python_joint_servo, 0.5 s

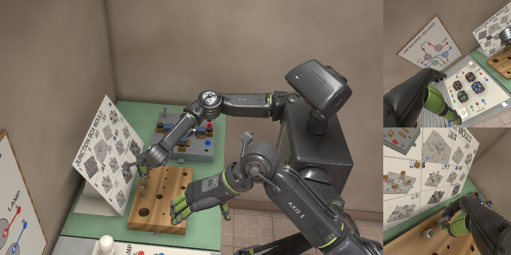R joints 89 1 -102 62 -117 98 -60, 588 -51 104, 0 -1 -100, 50 -86 1, 7, tips 15 36 124, 24 59 125, 6 58 125, -10 41 59, -21 40 54. L joints 13 114 30 103 112 -89 24, 353 390 470, 0 0 -100, -100 0 0, 96, tips 15 12 123, 21 -106 124, 4 -106 125, -13 -107 122, -28 -104 102. Torso joints 424. Base. Camera 350 936 1173, 5 -77 -63, -100 -9 3
right.servo_j([1.558, 0.026, -1.782, 1.074, -2.044, 1.713, -1.041])
right.gripper.move(0.007)
right.move_thumb(0.015, 0.036, 0.124)
right.move_index(0.024, 0.059, 0.125)
right.move_middle(0.006, 0.058, 0.125)
right.move_ring(-0.010, 0.041, 0.059)
right.move_little(-0.021, 0.040, 0.054)
left.servo_j([0.220, 1.991, 0.528, 1.799, 1.956, -1.548, 0.419])
left.gripper.move(0.096)
left.move_thumb(0.015, 0.012, 0.123)
left.move_index(0.021, -0.106, 0.124)
left.move_middle(0.004, -0.106, 0.125)
left.move_ring(-0.013, -0.107, 0.122)
left.move_little(-0.028, -0.104, 0.102)
torso.move(0.424)
base.move(0.000, 0.000, 0.000)

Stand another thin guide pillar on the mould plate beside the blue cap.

right.servo_j([1.648, 0.121, -1.740, 1.245, -1.985, 1.819, -0.993])
right.gripper.move(0.000)
right.move_thumb(0.015, 0.050, 0.119)
right.move_index(0.023, 0.052, 0.122)
right.move_middle(0.006, 0.051, 0.122)
right.move_ring(-0.010, 0.042, 0.056)
right.move_little(-0.022, 0.041, 0.052)
left.servo_j([0.221, 1.991, 0.529, 1.800, 1.956, -1.548, 0.421])
